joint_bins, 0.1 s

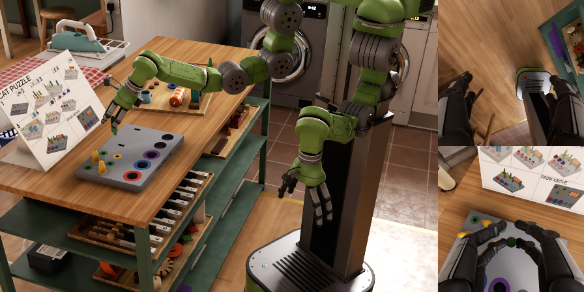R joints 14 4 63 48 135 100 -99, 651 -402 142, 44 -36 -83, -61 -79 2, 12, tips 18 -14 147, 18 14 147, -18 15 147, -18 -15 147. L joints 18 -33 93 58 75 -165 147, 424 310 127, 0 0 -100, 0 -100 0, 126, tips 18 74 147, 18 -74 147, -18 -74 147, -18 74 147. Torso joints 733. Base. Camera 1283 1083 1016, -50 -68 -53, -81 59 1

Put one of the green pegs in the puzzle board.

122 135 121 124 131 121 131 25 128 128 128 128 128 128 128 128 128 128 128 128 128 128 128 128 128 128 128 255 128 128 128 128 128 128 128 128 128 128 128 128 128 128 128 128
